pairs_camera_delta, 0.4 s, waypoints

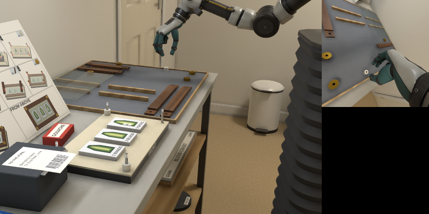R 24 -222 1577, -3 94 35, -91 11 -39, 29, tips 15 25 124, 24 69 126, 6 69 125, -10 40 66, -21 39 60. Base. Camera 434, 3 -94 -35

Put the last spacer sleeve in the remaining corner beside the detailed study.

position x=-2 y=+59 z=+20 rotation rx=+0.4 ry=-0.1 rz=+0.2 grip=+1 thumb thumb_x=+0 thumb_y=+0 thumb_z=+0 index index_x=+0 index_y=+0 index_z=+0 middle middle_x=+0 middle_y=+0 middle_z=+0 ring ring_x=+0 ring_y=+0 ring_z=+0 little little_x=-1 little_y=+0 little_z=-1 | base forward=+0 left=+0 turn_left=+0.0
